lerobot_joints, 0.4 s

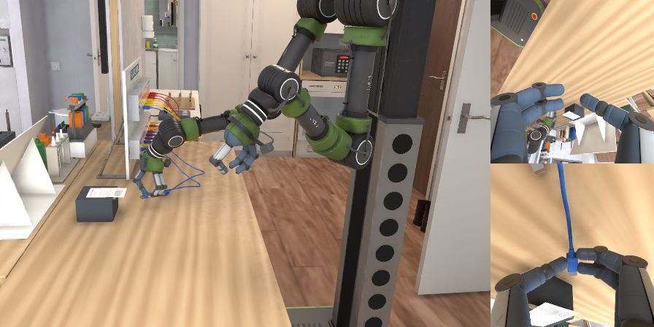R joints -19 23 58 -31 -54 -107, 654 -54 840, 11 19 -97, -80 60 3, 10, tips 0 -14 129, 12 13 130, -12 13 131. L joints 34 -6 136 11 -87 -163, 420 368 1079, 22 -26 -94, 76 65 0, 21, tips 0 19 129, 12 -19 130, -12 -18 131. Torso joints 733. Base. Camera 503 1356 1429, -12 -94 -31, -99 11 5
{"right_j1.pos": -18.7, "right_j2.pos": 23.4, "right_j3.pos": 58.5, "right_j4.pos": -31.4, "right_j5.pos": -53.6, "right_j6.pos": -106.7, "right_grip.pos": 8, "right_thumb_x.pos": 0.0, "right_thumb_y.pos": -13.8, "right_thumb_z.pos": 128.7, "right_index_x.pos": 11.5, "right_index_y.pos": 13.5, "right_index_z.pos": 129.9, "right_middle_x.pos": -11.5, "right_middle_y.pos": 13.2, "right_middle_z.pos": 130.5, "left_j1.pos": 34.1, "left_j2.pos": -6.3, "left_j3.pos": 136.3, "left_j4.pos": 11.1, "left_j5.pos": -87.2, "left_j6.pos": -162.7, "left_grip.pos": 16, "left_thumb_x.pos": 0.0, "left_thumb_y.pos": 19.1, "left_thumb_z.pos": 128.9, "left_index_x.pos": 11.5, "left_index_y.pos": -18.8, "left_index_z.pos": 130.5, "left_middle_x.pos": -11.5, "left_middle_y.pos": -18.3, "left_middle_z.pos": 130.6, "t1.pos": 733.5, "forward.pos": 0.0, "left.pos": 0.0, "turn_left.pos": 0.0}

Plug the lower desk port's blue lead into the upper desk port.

{"right_j1.pos": -18.4, "right_j2.pos": 21.9, "right_j3.pos": 63.2, "right_j4.pos": -30.1, "right_j5.pos": -56.2, "right_j6.pos": -108.9, "right_grip.pos": 0, "right_thumb_x.pos": 0.0, "right_thumb_y.pos": -4.8, "right_thumb_z.pos": 123.7, "right_index_x.pos": 11.5, "right_index_y.pos": 6.5, "right_index_z.pos": 126.9, "right_middle_x.pos": -11.5, "right_middle_y.pos": 5.2, "right_middle_z.pos": 126.5, "left_j1.pos": 34.1, "left_j2.pos": -6.3, "left_j3.pos": 136.3, "left_j4.pos": 11.2, "left_j5.pos": -87.2, "left_j6.pos": -162.7, "left_grip.pos": 16, "left_thumb_x.pos": 0.0, "left_thumb_y.pos": 19.0, "left_thumb_z.pos": 128.9, "left_index_x.pos": 11.5, "left_index_y.pos": -18.9, "left_index_z.pos": 130.4, "left_middle_x.pos": -11.5, "left_middle_y.pos": -17.6, "left_middle_z.pos": 130.5, "t1.pos": 733.5, "forward.pos": 0.0, "left.pos": -0.1, "turn_left.pos": 0.0}
